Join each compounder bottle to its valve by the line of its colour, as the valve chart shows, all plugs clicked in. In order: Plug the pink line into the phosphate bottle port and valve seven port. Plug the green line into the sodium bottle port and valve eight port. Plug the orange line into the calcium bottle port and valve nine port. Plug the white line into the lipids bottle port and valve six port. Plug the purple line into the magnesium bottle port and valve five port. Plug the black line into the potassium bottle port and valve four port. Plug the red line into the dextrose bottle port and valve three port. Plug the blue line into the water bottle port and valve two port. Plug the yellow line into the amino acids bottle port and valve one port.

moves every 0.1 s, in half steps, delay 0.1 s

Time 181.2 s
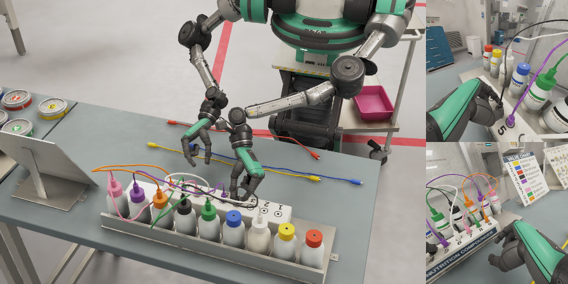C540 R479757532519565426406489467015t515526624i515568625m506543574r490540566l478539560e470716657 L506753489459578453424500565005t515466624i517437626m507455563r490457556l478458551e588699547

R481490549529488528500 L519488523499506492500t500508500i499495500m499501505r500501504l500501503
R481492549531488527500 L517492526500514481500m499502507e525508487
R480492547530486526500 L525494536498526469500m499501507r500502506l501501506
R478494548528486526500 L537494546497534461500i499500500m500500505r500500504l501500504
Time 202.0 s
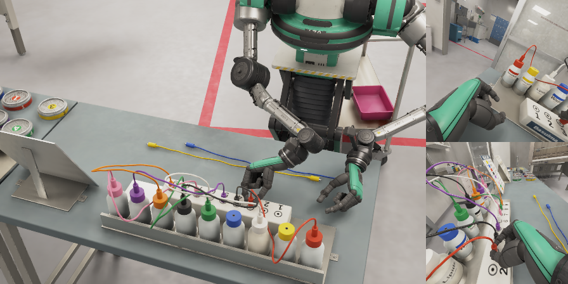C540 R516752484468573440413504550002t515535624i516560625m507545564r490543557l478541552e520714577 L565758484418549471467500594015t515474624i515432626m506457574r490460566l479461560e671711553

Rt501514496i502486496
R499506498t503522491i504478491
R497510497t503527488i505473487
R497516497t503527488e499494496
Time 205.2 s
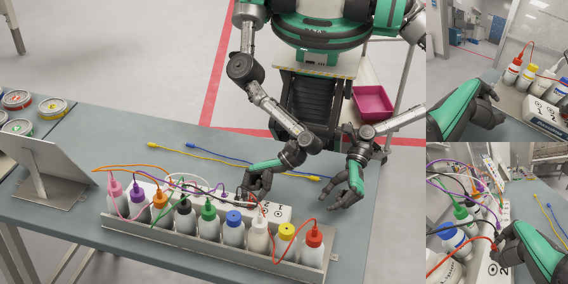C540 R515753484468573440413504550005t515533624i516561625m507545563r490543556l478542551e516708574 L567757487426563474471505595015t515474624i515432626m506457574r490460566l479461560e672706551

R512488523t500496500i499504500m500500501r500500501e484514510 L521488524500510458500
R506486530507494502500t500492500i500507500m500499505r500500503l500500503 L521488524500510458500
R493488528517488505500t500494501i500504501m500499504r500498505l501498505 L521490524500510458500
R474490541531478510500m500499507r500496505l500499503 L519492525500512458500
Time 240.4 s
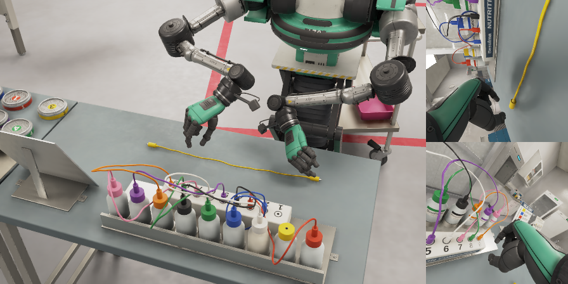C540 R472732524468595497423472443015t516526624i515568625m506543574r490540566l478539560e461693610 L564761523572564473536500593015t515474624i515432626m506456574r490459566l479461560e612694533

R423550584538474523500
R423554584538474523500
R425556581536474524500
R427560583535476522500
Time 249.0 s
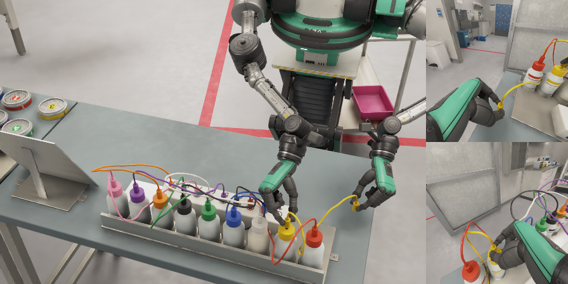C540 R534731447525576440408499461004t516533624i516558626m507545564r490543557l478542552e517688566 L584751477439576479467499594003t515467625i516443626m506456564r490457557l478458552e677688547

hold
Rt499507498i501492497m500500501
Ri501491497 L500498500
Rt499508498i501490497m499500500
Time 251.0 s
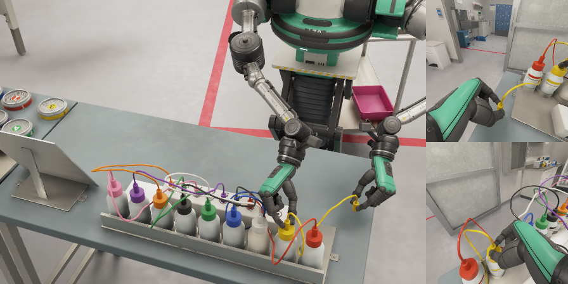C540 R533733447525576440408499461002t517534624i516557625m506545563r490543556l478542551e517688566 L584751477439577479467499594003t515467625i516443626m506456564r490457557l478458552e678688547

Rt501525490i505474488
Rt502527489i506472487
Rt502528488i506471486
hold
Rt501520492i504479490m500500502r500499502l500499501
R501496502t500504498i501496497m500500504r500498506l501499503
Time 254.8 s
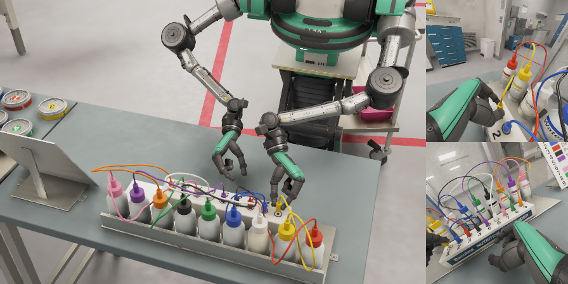C540 R507758514543549424413499450015t515526624i515568626m506543574r490540566l479540559e463708628 L533750478465573442414499551003t515467625i516442626m506456565r490457557l479458552e609702537

hold
L500502500
L502506499
L503508501
L503508501
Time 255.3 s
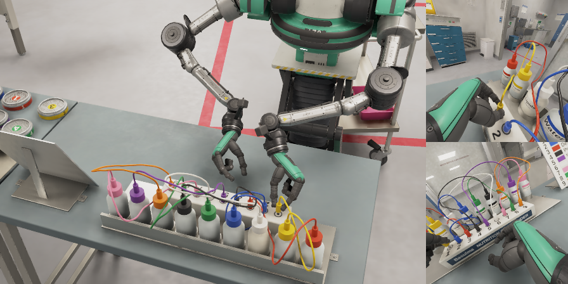C540 R507758514543549424413499450015t515526624i515568626m506543574r490540566l479540559e463708628 L534751478465573442414499551003t515467625i516442626m506456565r490457557l479458552e609702538

L500506500
L500506500
L500506500
L501506502
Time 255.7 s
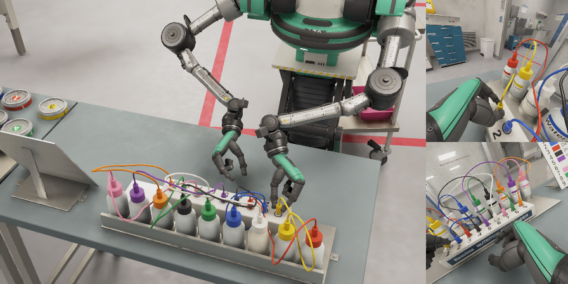C540 R507757514543549424413499450015t515526624i515568626m506543574r490540566l479540559e463708628 L534752478465573442414499551003t515467625i516443626m506456565r490457557l479458552e609703538

L500506500t500491497l500500501
Lt501489497i502510497m500500499
L500504500t500488497i502512496l500500499
Lt500487496i502513495m500499498r500500499
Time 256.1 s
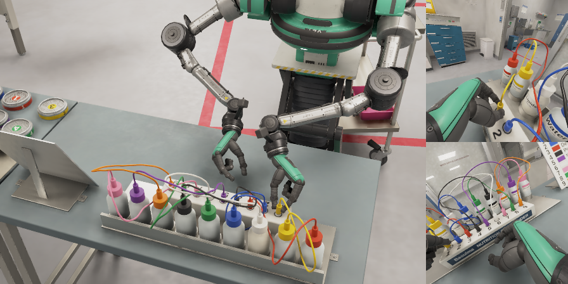C540 R507757514543549424413499450015t515526624i515568626m506543574r490540566l479540559e463708628 L534752478465573441414499551003t516467624i516442626m507456564r490457557l478458552e609703538

Lt500485495i502516494
L500506500t502476491i505524490
L500512500t503471487i506529485
L498516501
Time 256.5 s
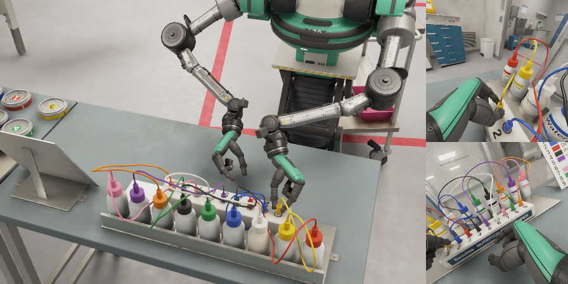C540 R507757514543549424413499450015t515526624i515568626m506543574r490540566l479540559e463708628 L534753478465573441414499551002t516466624i516443626m507455563r490458556l478458551e609703538

L498520501t502471487i506529485
L498524501
L496528501
L496526501
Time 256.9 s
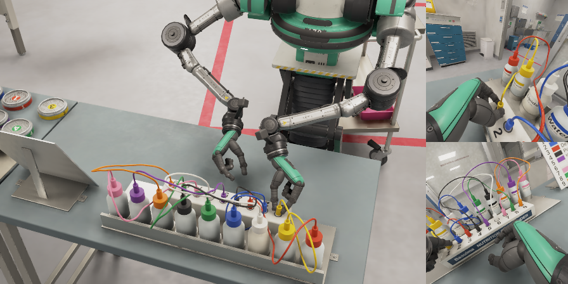C540 R507757514543549424413498450015t515526624i515568626m506543574r490540566l479540559e463708628 L533754478465573441414500550002t517465624i516443626m507455563r490458556l478458551e608704539

L498522501502500499500
L500516500
L499508498
L499502498
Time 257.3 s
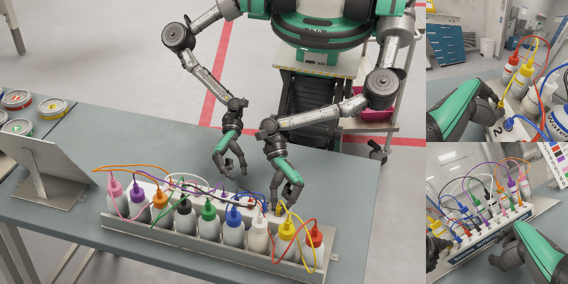C540 R507757514543549424413499450015t515526624i515568626m506543574r490540566l479540559e463708628 L533754478465573441414500550002t517465624i516443626m507455563r490458556l478458551e608704539

L502496499
L502494499
hold
Lt502475490i505525488r499499499
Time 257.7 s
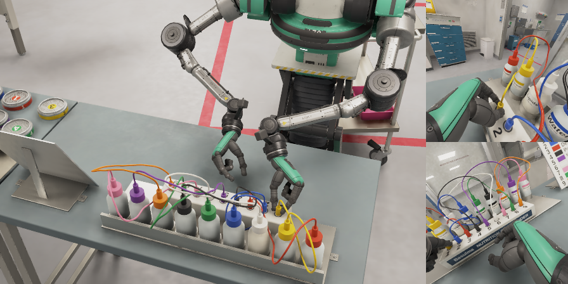C540 R507758514543549424413499450015t515526624i515568626m506543574r490540566l479540559e463708628 L533754478465573442414500550002t516466624i516443626m507455563r490458556l478458551e608704539

Lt502477491i504524489
Rt500499500i500501500 Li504523490
R501498502 Lt501489497i502511496
R500496506503500501500e501502508 L500498500t500500499i499500500r501501500
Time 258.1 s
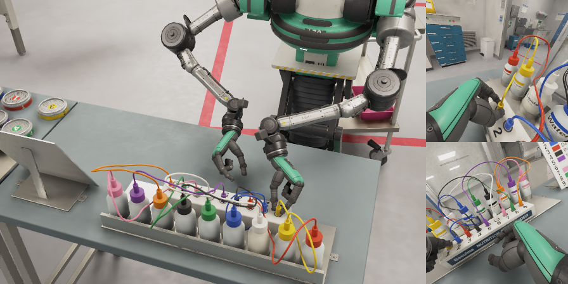C540 R507757514543549424413499450016t515525624i515569626m506543574r490540566l479540559e463708628 L533754478465573442414499550003t516466624i518443626m507455563r490457556l478458551e608704539

R500492513505500502500e498500513 Lt500501500i499499500
R500488519505500502500e495496517 L501498504t500501500i499499500
R501486521505500502500e493490515 L506492513t501501500i499498499
R502484523505498502500 L514486523t501503499i499497499
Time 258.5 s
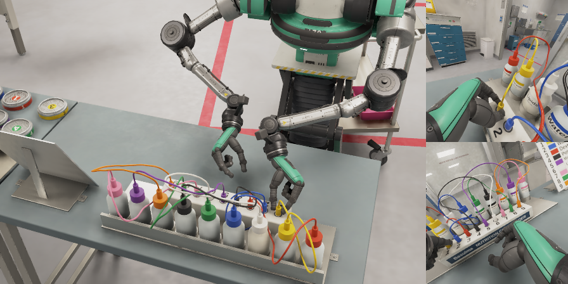C540 R507755518542553426413499450016t515525624i516569626m506543574r490540566l479540559e462707631 L534753479465573441414500551006t516469624i516440626m507455563r491458556l478458551e609704538

R500484523506498504500 L521484524500506500500t500508500i499490499m500502503r500502503l500501504
R500484523505500502500 L529488522498512501500t499506500i499492500m500501504r500501506l500501503e555496483
R499484522507500502500 L549488525497522503500m500501507r499501505l501502506e592506485
R501484521507500502500 L571484534498532505500m500500504l500501503e632516496
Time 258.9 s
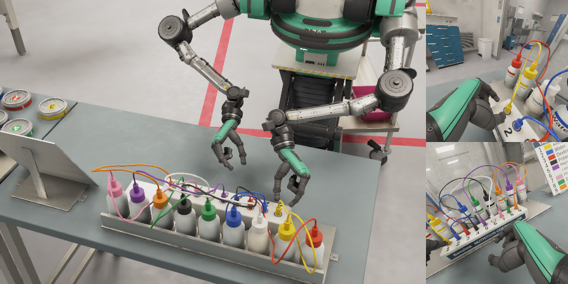C540 R506753522541556428414500450016t515525624i516569626m506543574r490540566l479540559e460704634 L540750484460572444418499558016t516475624i515432625m507456567r490459561l478460555e621704536

R499482522506500504500 L590482545496538506500r500500502l500500503e657518513
R502484523506500504500 L598486551493540505500m500500502r500500502l500500502
R500484523505500502500 L599492552493540505500r500500502
R500484523505500502500 L597496553496540506500m500500502r500500502
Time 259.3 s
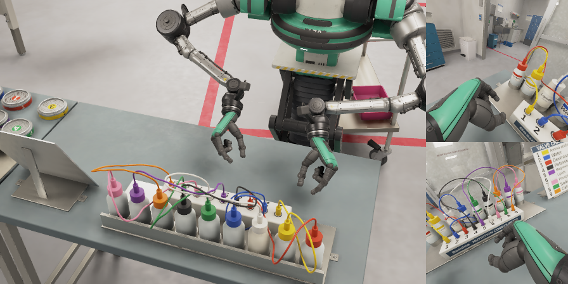C540 R506749527540560431414500450016t515525624i516569626m506543574r490540566l479540559e458700637 L559747494443569455437499578016t516475624i515432625m507457571r490459563l478460558e654705540

R498486520505500502500 L587498548496538506500m500500502r500500502l501500501
R500488517505500502500 L574498542495536504500m500500502r500500502
R500490513505500502500 L555496532497530503500m500500502
R499494509 L540496524499524503500m499500502
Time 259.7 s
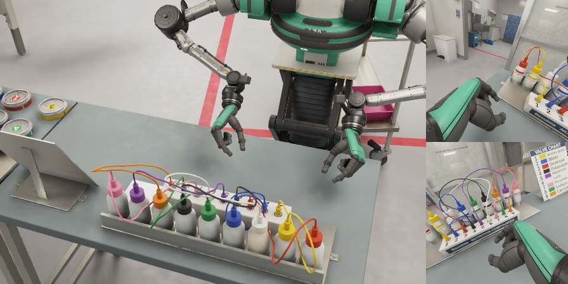C540 R506747531538564433414500450016t515525624i516569626m506543574r490540566l479540559e457697639 L575746504430565470460500592016t516475624i515432625m507457573r490459566l479460559e678696550

R499496504503500501500 L524498515499516503500
R499498503 L513500508
L505500502500504500500
L502500499500502500500
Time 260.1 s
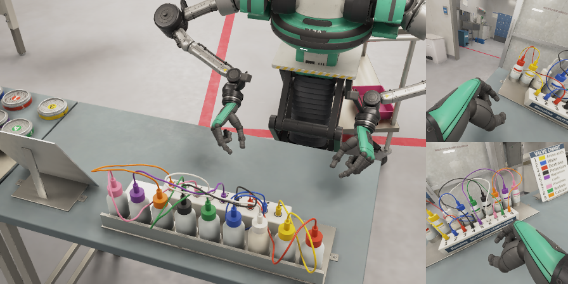C540 R506746532538565434414500450016t515525624i516569626m506543574r490540566l479540559e457697639 L577746506428564473465500594016t516475624i515432625m506457574r490459566l479460559e683692554

hold
hold
hold
hold
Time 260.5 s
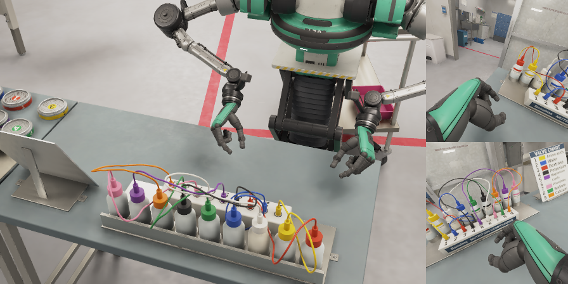C540 R506746532538565434414500450016t515525624i516569626m506543574r490540566l479540559e457697639 L577746506428564473465500594016t516475624i515432625m506457574r490459566l479460559e683692555

hold
hold
hold
hold
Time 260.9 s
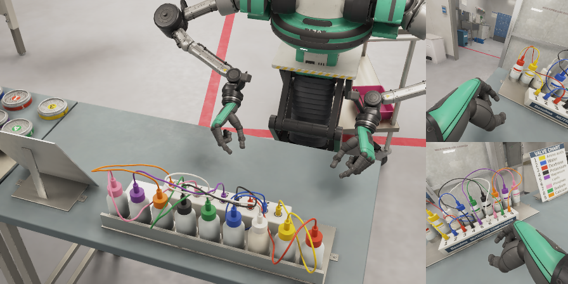C540 R506746532538565434414500450016t515525624i516569626m506543575r490540566l479540559e457697639 L577746506428564473465500594016t516475624i515432625m506457574r490459566l479460559e683692554

done
